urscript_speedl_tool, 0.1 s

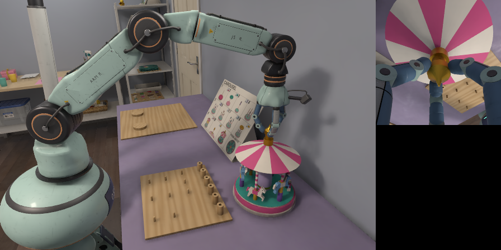R 241 352 687, 0 100 0, -88 0 -48, 24, tips 0 -19 147, 15 13 146, -19 7 147. Base. Camera 616, -2 42 91, 100 5 0

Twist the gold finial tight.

speedl(in_tool([-0.001, -0.002, 0.004, 0.00, 0.00, -1.04]), a=5)
rq_move(239)
set_thumb([0.000, 0.000, 0.000])
set_index([0.003, -0.010, -0.001])
set_middle([0.014, 0.014, -0.004])
set_base([0.000, 0.000, 0.00])
